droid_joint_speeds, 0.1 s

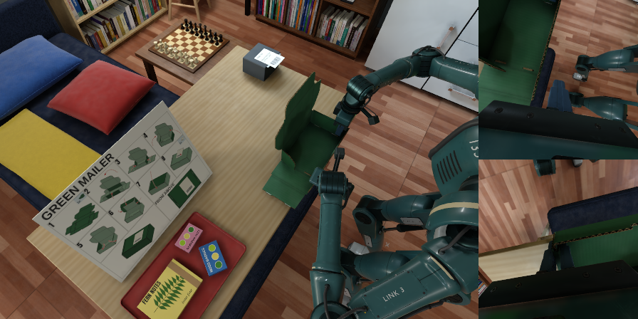R joints 59 37 -72 111 -113 97 -112, 402 -131 851, 0 0 -100, 0 100 0, 9. L joints 46 57 -61 130 -101 66 -24, 335 105 889, 3 -54 -84, -100 -5 -1, 0. Torso joints 383. Base. Camera 322 618 1704, 30 -44 -85, -82 -57 0

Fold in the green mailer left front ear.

[0.00, 0.00, 0.00, 0.00, 0.00, 0.00, 0.00, 1.00, -0.23, -0.01, -0.12, -0.12, -0.23, -0.20, -0.14, 1.00, -0.001, 0.000, 0.000, 0.00]
